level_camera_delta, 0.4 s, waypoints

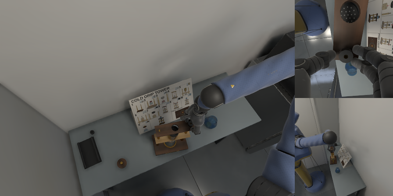R 229 983 346, 0 100 0, -22 0 98, 34, tips 0 -29 176, 15 28 178, -15 27 178. Base. Camera 1342, -1 89 46, 100 1 0

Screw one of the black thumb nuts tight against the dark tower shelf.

R499500502500500500491t500504501i500494500m500496501 B500500500
